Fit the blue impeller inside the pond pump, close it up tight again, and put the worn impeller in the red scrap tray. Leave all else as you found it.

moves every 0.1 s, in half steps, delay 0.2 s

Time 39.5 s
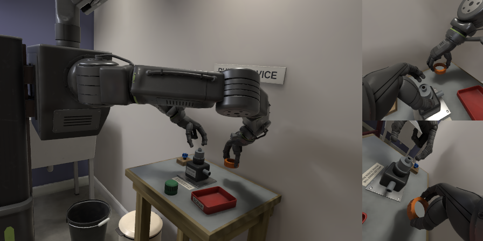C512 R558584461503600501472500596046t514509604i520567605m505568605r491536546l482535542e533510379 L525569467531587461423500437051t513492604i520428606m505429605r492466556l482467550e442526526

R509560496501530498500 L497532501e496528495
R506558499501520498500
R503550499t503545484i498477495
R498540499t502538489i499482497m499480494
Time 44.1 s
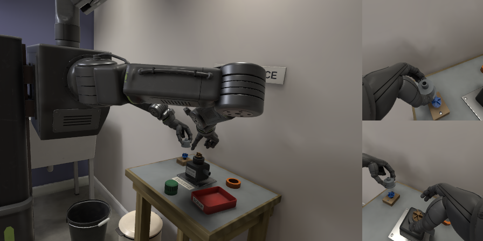C512 R527572468470589535576500564053t513506604i520573606m505572606r492534556l482532550e530509366 L514581512532587462424500436030t513483604i520440605m505441606r491464547l482465543e413527541

R498530499t500504500i500496500m500496500r500501500l500501501
R498516499498502499500t500502500i500496500m500495500r500500501
Rt500500499i501500500m500499500r500500501
Rt500499500i500498500m500499500
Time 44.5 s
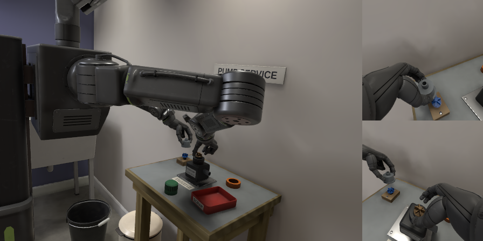C512 R527578468470589535577500564042t513513605i520568606m505567605r492534555l482533550e531512367 L514581512532587462424500436030t513483604i520440605m505441606r491464547l482465543e413527541

R497498501500500500500
hold
Rt500505500i500496500m500495500
R498498499500498500500i500495500
Ri500494500m500495500
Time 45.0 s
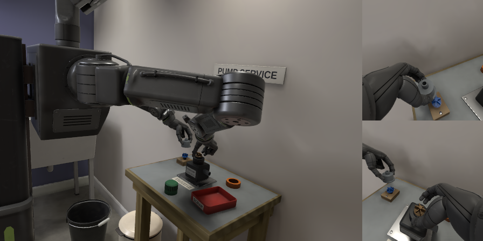C512 R527578468470589535577500564040t513513605i520566606m505565605r492534556l482533550e531512367 L514581512532587462424500436030t513483604i520440605m505441606r491464547l482465543e413527541

Rt500504500i500494500m500495500
Rt500504500i500494500m500495500
Rt500504500i500494500m500495500
Rt500505500i500494500m500495500
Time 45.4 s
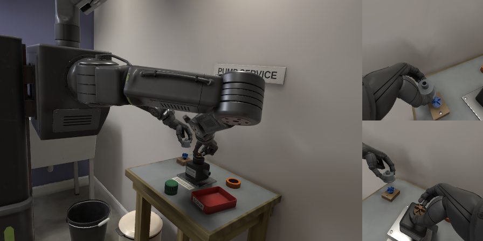C512 R527578468470589535576500565027t513518605i520558606m505558605r492534556l482533550e531512367 L514581512532587462424500436030t513483604i520440605m505441606r491464547l482465543e413527541

Rt500505500m500495500
Rt500503499i500497499m500498499
Rt500509498i499494498m500496498r500500498l501500498
R497490498t501515495i499492497m500493496
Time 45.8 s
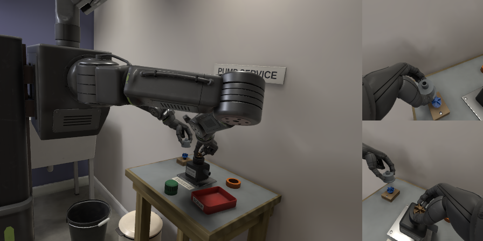C512 R527578468470589535576500565022t513521605i520555606m505556606r492534556l482533550e531512367 L514581512532587462424500436030t513483604i520440605m505441606r491464547l482465543e413527541

R497474498t501517495i499491497m500492497r500500497l501500498
R498452496500502500500t502517495i499490497m500491497l500500498
R500436493r500500498l500500498
R504442470500504500500r500500498l500500498e489468465
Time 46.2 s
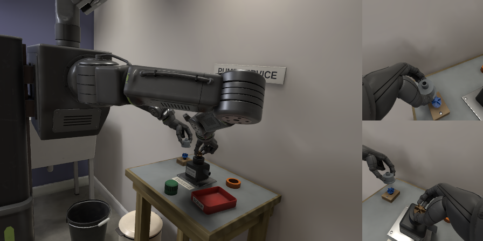C512 R527574467470589535577500564020t513522604i520554605m505555605r492534553l482533548e531510366 L514581512532587462424500436030t513483604i520440605m505441606r491464547l482465543e413527541

R512466435500510500500r500500498l500500498e477482430
R518496401500514500500e464504405
R524516381500516500500r500500498l500501498e451518388
R526530373500518500500
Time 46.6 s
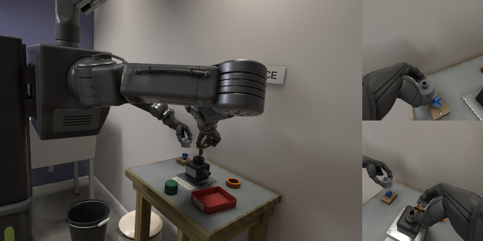C512 R529568459472589536580500561020t513522604i521553605m506555605r492534551l482533546e527507356 L514581512532587462424500436030t513483604i520440605m505441606r491464547l482465543e413527541

R525542372500518500500
R524550381500518500500t503517495r500501498l500501498
R519558392498516499500
R518558410498514499500
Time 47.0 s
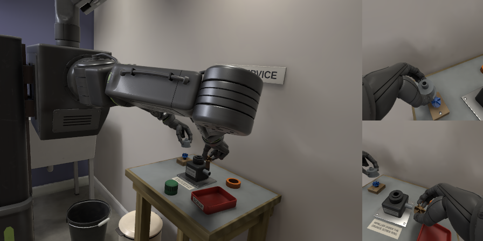C512 R533574439476589540585500552020t513522604i521553605m506555605r492534549l482535544e517512337 L514581512532587462424500436030t513483604i520440605m505441606r491464547l482465543e413527541

R511550432498512499500
R507534455r500501499
hold
R501506491
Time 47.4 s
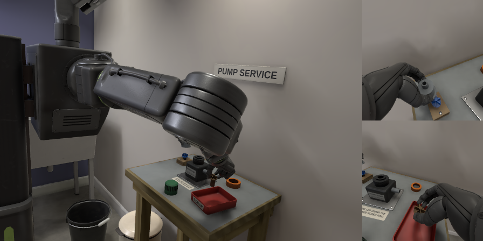C512 R536582426479589541589500546020t514522604i521553605m506555605r492535547l482535543e509514329 L514581512532587462424500436030t513483604i520440605m505441606r491464547l482465543e413527541

hold
hold
hold
R497504501496502500500
R498510503493502500500
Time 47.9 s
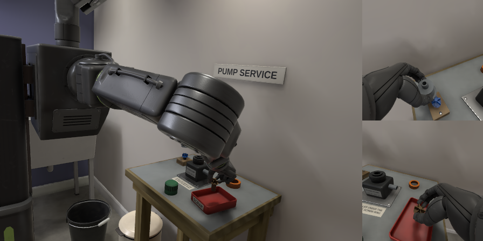C512 R536584425479589541589500546020t514522604i521553605m506555605r492535547l482535542e509515329 L514581512532587462424500436030t513483604i520440605m505441606r491464547l482465543e413527541

R497520505491500499500
R498526503
R497532501496500500500
R497536501
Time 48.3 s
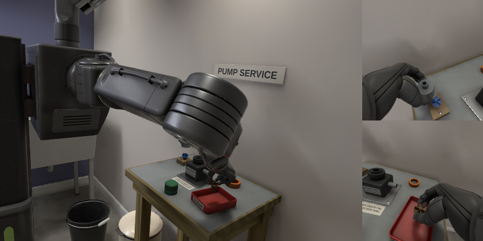C512 R536586425479591537589502545020t514522604i521554605m506555605r492535547l482535542e511515331 L514581512532587462424500436030t513483604i520440605m505441606r491464547l482465543e413527541

R497536501
R497532501
R497522501
hold
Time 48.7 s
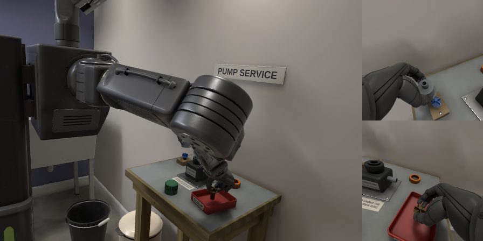C512 R536592425479591536589502545020t514522604i521554605m506555605r492535547l482535542e513516334 L514581512532587462424500436030t513483604i520440605m505441606r491464547l482465543e413527541

hold
hold
Lt501479494i499510498m499511496
hold
Rt501509498i499495499m500496499
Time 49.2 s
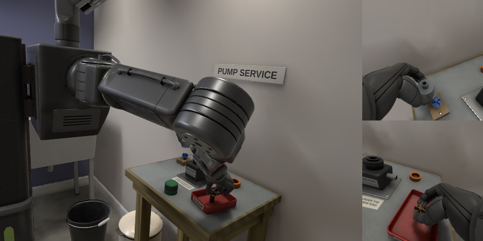C512 R536594425479591536589502545020t514522604i521554605m506555605r492535547l482535542e514516334 L514581512532587462424500436030t513483604i520440605m505441606r491464547l482465543e413527541

R498498499500498500500t500501500i500499500m500499500
Rt500499500i500501500m500501500
Rt500499500i500502500m500502500
Rt500498500i500502500m500502500
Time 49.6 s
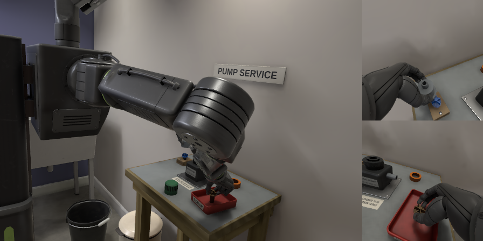C512 R536594425479591536589502545022t513520605i521554606m506555606r492535547l482535542e514516334 L514581512532587462424500436030t513482604i520440606m504441606r491464547l482465543e413527541

Rt500498500i500503500m500503500
Rt500492500i500509500m500508500r500500501l500499503
Ri499510500m500509500r500499505
R496490500t499495500r500499504l500498505
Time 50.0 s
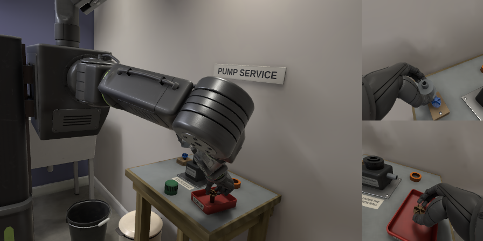C512 R536594425479591536589502546027t513518605i521558606m506559606r492535547l482535542e514516334 L514581512532587462424500436030t513482604i520440606m504441606r491464547l482465543e413527541

R496472500l500499502
R493450512500502500500r500500504l500500501
R489432533l501500501
R482428564503502499500r500500504l501500503
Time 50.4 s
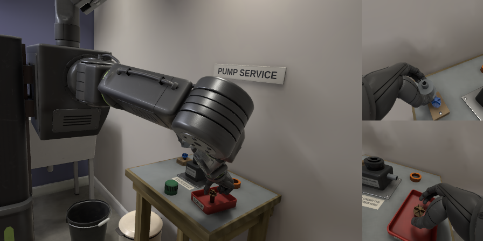C512 R536592425479591536589502546042t513512605i520567606m506567606r492534551l482533547e513515333 L514581512532587462424500436030t513482604i520440606m504441606r491464547l482465543e413527541

R473436594l501499502
R468446614504502500500 Lt500479494
R464452623504502500500l500500501e570488608
R464460628506502501500e566488622
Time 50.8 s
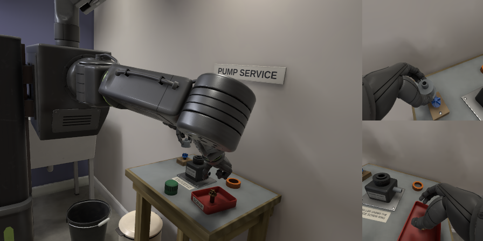C512 R534581436479591537589502545042t512512605i520567606m506567606r492534556l482533549e519514341 L514581512532587462424500436030t513482604i520440606m504441606r491464547l482465543e413527541

R463468630506502501500e559488633
R462478631
R461490633504504500500
R461504633504504500500
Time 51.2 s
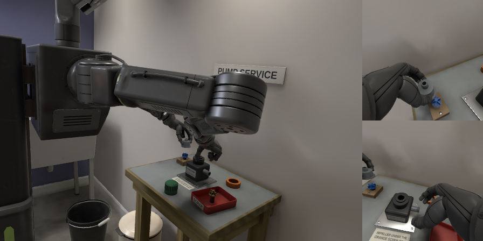C512 R528575457479589540590502544042t512512605i520567606m506567606r492534556l482533550e529512361 L514581512532587462424500436030t512482604i520440606m504440606r491464547l482465543e413527541

R461518633506504501500e515524648
R460528630e503530645
R462536627507502500500e492536636
R464542621e482540629
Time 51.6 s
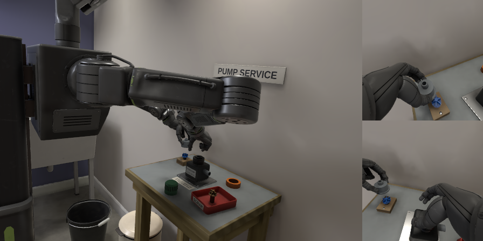C512 R522576479479588542591502542042t512512605i520567606m506567606r492534556l482533550e533515385 L514581512532587462424500436030t512482604i520440606m504440606r491464547l482465543e413527541

R467546611506502499500
R473550589504502500500
R483554558
R492554528
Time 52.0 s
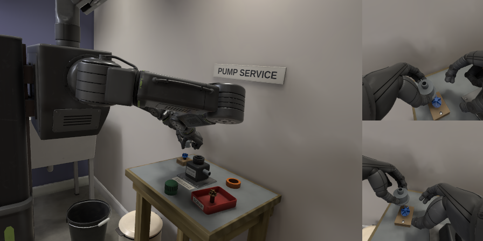C512 R517583500479587544591501541042t512512605i520567606m506567606r492534556l482533550e529522405 L514581512532587462424500436030t512482604i520440606m504440606r491464547l482465543e413527541

R498552508
R500540500
hold
hold
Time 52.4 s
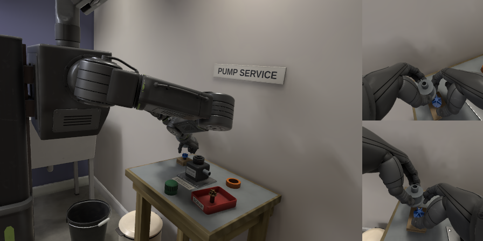C512 R515591505479587545591501541043t512512605i520567606m506567606r492534556l482533550e527528409 L514581512532587462424500436030t512482604i520440606m504440606r491464547l482465543e413527541

hold
hold
hold
hold
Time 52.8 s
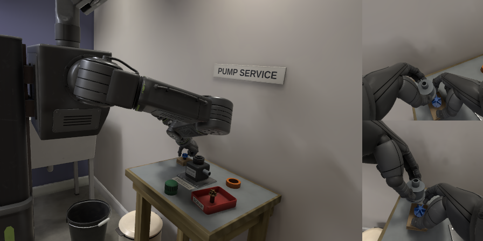C512 R515594505479587545591500541043t512512605i520567606m506567606r492534556l482533550e527529409 L514581512532587462424500436030t512482604i520440606m504440606r491464547l482465543e413527541

hold
R500500496
hold
Lt502479495
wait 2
R497498498e500496504
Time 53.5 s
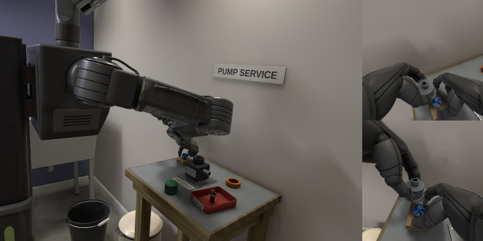C512 R515594505479587545591500541043t512512605i520567606m506567606r492534556l482533550e527529409 L514581512532587462424500436030t512483604i520440606m504441606r491464547l482465543e413527541

R495496497e500496504
Re500496504
R497498498
hold
hold
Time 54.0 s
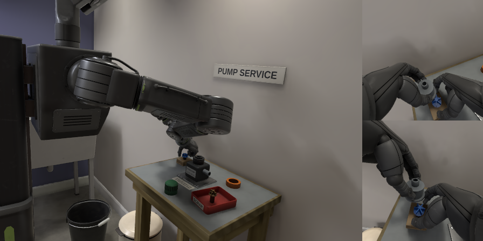C512 R515593505479587545591500541043t512512605i520567606m506567606r492534556l482533550e527529409 L514581512532587462424500436030t512483605i520440606m504441606r491464547l482465543e413527541

Rt500505500i500495500m500494500
hold
Rt500505500i500494500m500494500
Rt500505500i500494500m500494500 Lt503479494i499511497
Rt500505500i500493500m500494500
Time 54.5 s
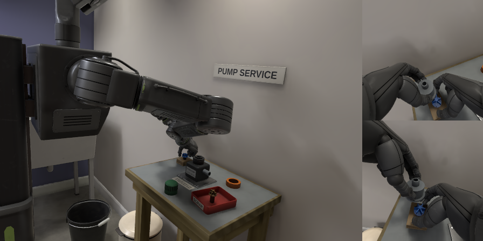C512 R515594505479587545591500541034t513516605i520563606m506562606r492534556l482533550e527529409 L514581512532587462424500436030t512483605i520440606m504441606r491464547l482465543e413527541

Rt500505500i500493500m500494500
Rt500505500i500493500m500493500
R498496499t500502499i500498499m500498499
R498482499t501508498i499496498m499496498r500500499l500500499
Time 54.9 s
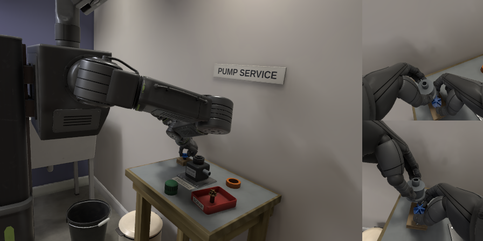C512 R515593505479587545591500541023t513520605i520555606m506556606r492534556l482533550e527529409 L514581512532587462424500436030t513483605i520440605m504441605r491464547l482465543e413527541

R498464496t501515496i499494498m499494497r500500497l500500498
R499444494t502518495i499492498m499492497e510466492
R501428487500498500500r500500498l501500498e514450485
R508410472500492500500i499490497m500491496r499500498l501500498
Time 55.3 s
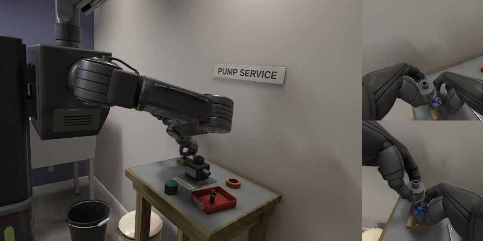C512 R515590505479587545591500541020t513521604i520554606m505555606r492534554l482533549e528526408 L514581512532587462424500436030t513483604i520440605m504441605r491464547l482465543e413527541

R515400453500486500500r499500498
R521402431500480500500r500500498l500500498
R528414409500478500500e521436389
R534442392500476500500r500500498l500500498e511446371
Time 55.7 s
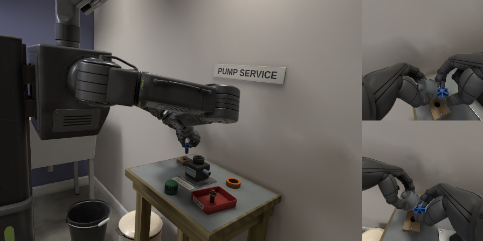C512 R517577500477587544589501545020t512522604i520554605m505554605r491534551l483533546e531516399 L514581512532587462423500436029t513483604i520440605m504442605r491464547l482465543e413527541

R535466381500476500500e503462361
R534488383500478500500e494478365
R534500392500480500500r500501498l500501499e486488381
R526504412500484500500e484490403
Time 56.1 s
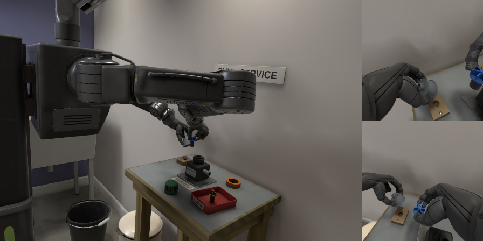C512 R522568483472587541583500556020t513522604i520554605m505554605r492534549l482533544e533509378 L514581512532587462424500436029t513483604i520440605m504442605r491464547l482465543e413527541

R519504434500488500500
R510502461
hold
R500500493
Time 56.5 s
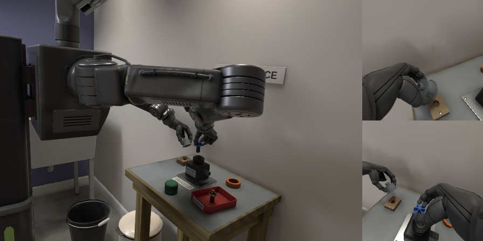C512 R526568469469587539578500563020t513522604i520554605m505554605r492535548l482534544e530508365 L514581512532587462424500436029t513483604i520440605m504442605r491464547l482465543e413527541

Lt501478494m501509497
hold
hold
hold
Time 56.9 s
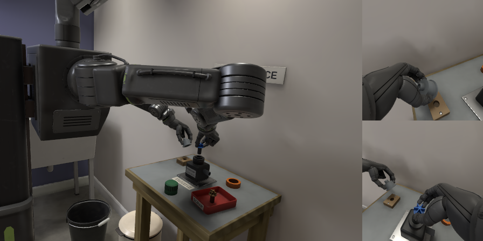C512 R527568467469587538577500563020t513522604i520554605m505554605r492535548l482534544e530508364 L514581512532587462424500436029t513483604i520440605m505442605r491464547l482465543e413527541

hold
R497498501
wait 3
R497510501501500503500
R499520502
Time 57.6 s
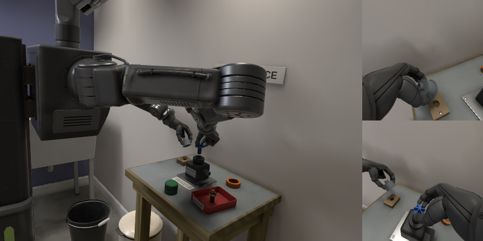C512 R527568467469587538577500563020t513522604i520554605m505554605r492535548l482534544e530508364 L514581512532587462424500436029t512483604i520440605m505441605r491464547l482465543e413527541

R499532502501500503500
R500538500
R498538499
R497536498
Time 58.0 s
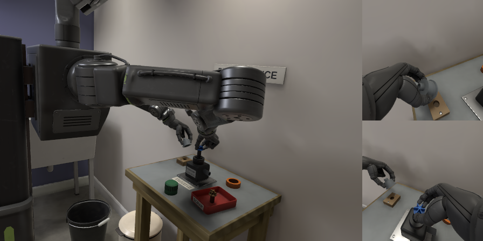C512 R527573468467586539577501563020t513522604i520554605m505554605r492535548l482534544e530510365 L514581512532587462424500436029t512483604i520440605m505441605r491464547l482465543e413527541

R497526498
hold
hold
Lt503478494i498511498m500510496
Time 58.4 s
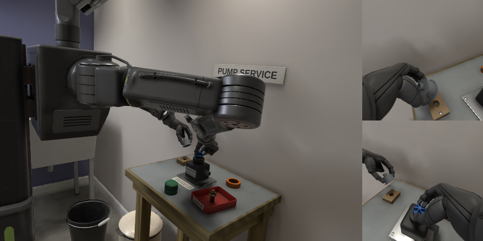C512 R527578468467586539577501563020t513522604i520554605m505554605r492535548l482534544e530514365 L514581512532587462424500436029t512483604i520440605m505441605r491464547l482465543e413527541

hold
hold
R497500501500498500500t501509498i499495499m500496499
Rt500499500i500499500m500499500
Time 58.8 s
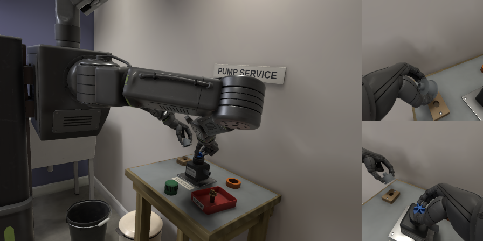C512 R527578468467586539577501563020t513522604i520554605m505555605r492535548l482534544e530514365 L514581512532587462424500436029t513483604i520440606m506441605r491464547l482465543e413527541

Ri500501500m500501500
Rt500499500i500502500m500502500
Rt500499500i500502500m500502500
R498498499t500498500i500503500m500503500 L498496496
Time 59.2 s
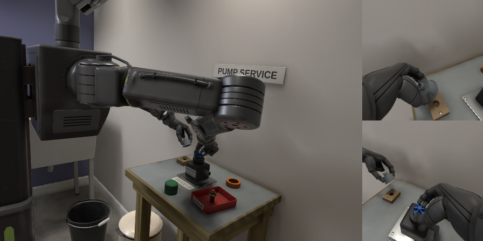C512 R527578468467586538577501564023t512520604i521556606m505556606r492535548l482534544e530514365 L514581512532587462424500436029t513483604i520440606m506441605r491464547l482465543e413527541

Rt500492500i500509500m500508500r500500502l500500501 L500484488
R498496499t500487500i499514500m500513500r500499505l500499504 L504468474
R498482499t500484500i499517500m500516500 L510446457502500501500
R499466497t500485500i500516500m500516500r500500502 L515428437504500500500
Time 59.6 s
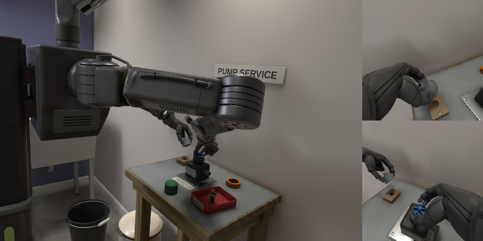C512 R527578468467586538577501564039t512513605i520565606m505565606r492534550l482534545e530513365 L515579510532587462424500435029t513483604i520440606m506441605r491464547l482465543e414526541

R512456496499492494500r500500502l500500501e499460497 L520426414506500501500e556468485
R525456494496482491500i500504499l500500501 L525432394506502501500e575472473
R540476492493472484500r500500502l500500501 L529460380506502501500e590482461
R550496491491466480500r500500502l501500501e501460517 L531486373506500501500
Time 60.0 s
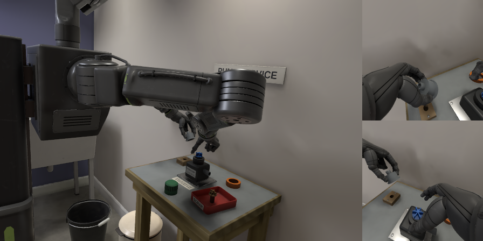C512 R529572467467587536574500567070t512498605i520580606m505580606r492534553l482533548e530508365 L518568498531588464423501436029t513483604i520440606m506441605r491464547l482465543e422522539

R558512489490462478500i500501500l501500501e502472520 L529508377506500501500
R561518488490462478500l500500501e504486521 L526518385
R558522489491460476500l500500501e505502519 L521518408503500502500
R556524490491460476500e505522515 L514514431
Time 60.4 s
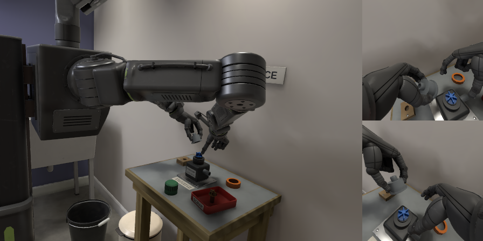C512 R538573465471592525559497581070t512498605i520581605m505580606r492534555l482533549e530503367 L523567478530589467423502436029t513483604i520440606m506441605r491464547l482465543e437523530

R553528490491460476500e506538513 L506510459
R550530491490460478500
R546534490490460478500 L499500494
R543538491491460476500 L498498499501500498500
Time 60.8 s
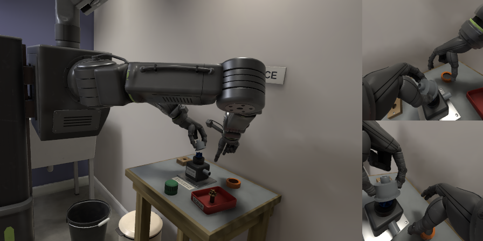C512 R548578463479597515539495592070t512498605i520581605m505580606r492534555l482533550e531507369 L525570469530590468423502436029t513483604i520440606m506442605r491464547l482465543e443524524

R540544492491460476500 L497498501
R537546492491460476500
R533548492492462479500
R528544493494464480500
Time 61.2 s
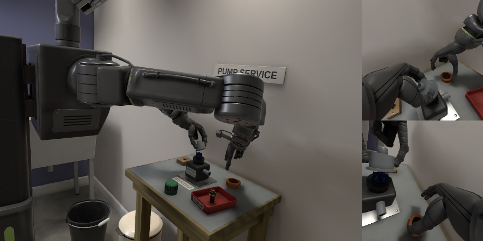C512 R556585461489599506517496599070t512498605i520581605m505580606r492534555l482533550e532515372 L526570469530590468423503436029t513483604i520440606m506442605r491464547l482465543e444524524

R522536495493472484500
R515526498494480487500 Lt501478494m500509497
R508514498496488491500
hold
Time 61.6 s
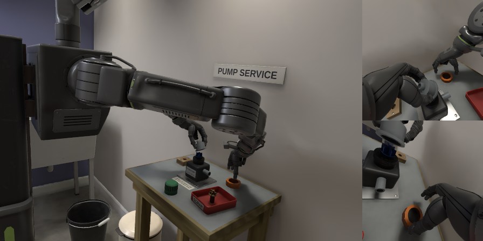C512 R560592460498600501499499600070t512498605i520581605m505580606r492534555l482533550e532520376 L526570469530590468423503436029t513483604i520440606m506441605r491464547l482465543e444524524

hold
hold
hold
hold
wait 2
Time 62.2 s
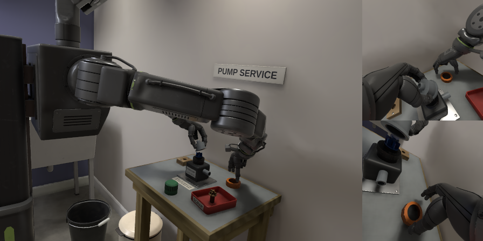C512 R561593460500600500496500600070t512498605i520581605m505580606r492534555l482533550e532521376 L526570469530590468423503436029t513483604i520440606m506441605r491464547l482465543e444524524

R497496501
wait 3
R497510501 L496502500503500502500
R497520498 L497506498508500502500
R497530498 L498514499508500502500
R497530498 L498520499506500501500
R496530500 L497526501
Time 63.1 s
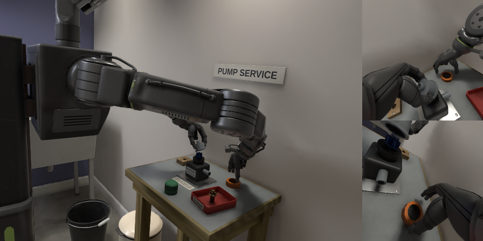C512 R561595460500600500496500600070t512498605i520581605m505580606r492534555l482533550e532522377 L525570469529591471423504436029t513483604i520440606m506441605r491464547l482465543e444524523

R497526501 L497530501
R497520501 L497532501
L498528499
L497516498
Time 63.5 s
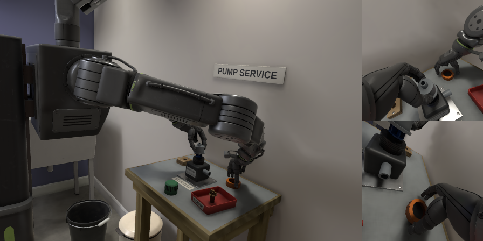C512 R561600460500600500496500600070t512498605i520581605m505580606r492534555l482533550e531525378 L525574469529592473423505436029t513482604i520440606m506441605r491464547l482465543e445527523

L496510500
hold
L496508502
hold
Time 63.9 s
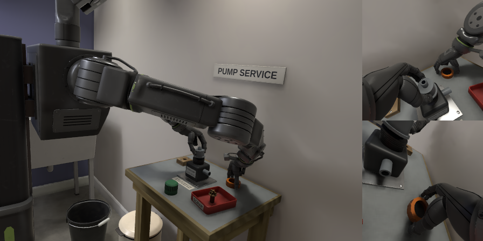C512 R561601460500600500496500600070t512498605i520581605m505580606r492534555l482533550e531525378 L526576469529592473423505436029t513482604i520439606m506441605r491464547l482465543e445528522

hold
L497496501
L498488499
L498486499502500504500
